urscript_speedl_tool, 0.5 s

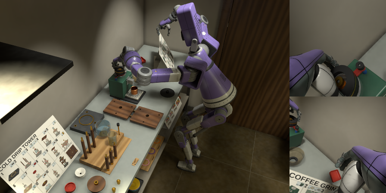R 161 929 1937, 0 100 0, -97 0 25, 61, tips 15 9 125, 24 84 125, 7 85 126, -10 41 66. L -182 1084 1647, 0 100 0, 80 0 -60, 91, tips 17 6 125, 23 -99 126, 6 -101 126, -9 -40 62. Base. Camera 1313, 0 64 77, 100 -1 0

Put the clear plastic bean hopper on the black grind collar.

speedl(in_tool([0.000, 0.000, 0.000, 0.00, 0.00, 0.00]), a=5) # right
rq_move(94) # right
set_thumb([0.000, 0.000, 0.000]) # right
set_index([0.000, 0.000, 0.000]) # right
set_middle([0.000, 0.000, 0.000]) # right
set_ring([0.000, 0.000, 0.000]) # right
speedl(in_tool([0.000, 0.000, -0.073, 0.00, 0.00, 0.02]), a=5) # left
rq_move(12) # left
set_thumb([-0.002, 0.000, 0.000]) # left
set_index([0.000, 0.000, 0.000]) # left
set_middle([0.000, 0.000, 0.000]) # left
set_ring([0.000, 0.000, 0.002]) # left
set_base([0.000, 0.000, 0.000])
